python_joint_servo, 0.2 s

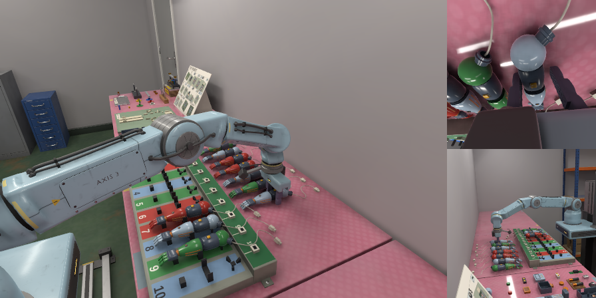R joints -17 77 -4 36 -18 79 -7, 749 203 -11, 0 0 -100, 0 -100 0, 43. Torso joints 513. Base. Camera 347 -388 492, 34 83 -44, 92 -39 -3
arm.servo_j([-0.304, 1.338, -0.064, 0.634, -0.321, 1.378, -0.126])
arm.gripper.move(0.043)
torso.move(0.513)
base.move(0.000, 0.000, 0.000)

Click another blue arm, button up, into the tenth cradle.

arm.servo_j([-0.304, 1.336, -0.063, 0.639, -0.321, 1.375, -0.129])
